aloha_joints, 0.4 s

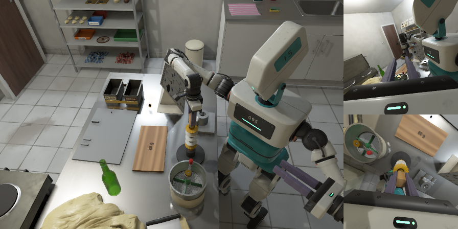R joints 136 63 -101 129 -55 100 96, 288 -243 303, 0 0 -100, -47 -88 0, 26. L joints 49 58 0 98 -32 88 -47, 361 229 508, -5 -100 -7, -98 6 -18, 32. Torso joints 381. Base. Camera 895 316 1210, -45 -53 -72, -74 67 -3
[0.851, 1.009, 0.008, 1.711, -0.565, 1.544, -0.817, 0.25, 2.373, 1.102, -1.757, 2.260, -0.951, 1.752, 1.670, 0.20, 0.381, 0.000, 0.000, 0.000]

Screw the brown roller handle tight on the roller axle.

[0.853, 1.008, 0.007, 1.710, -0.565, 1.544, -0.816, 0.25, 2.470, 1.091, -1.864, 2.262, -0.936, 1.714, 2.549, 0.00, 0.381, 0.000, 0.000, 0.000]
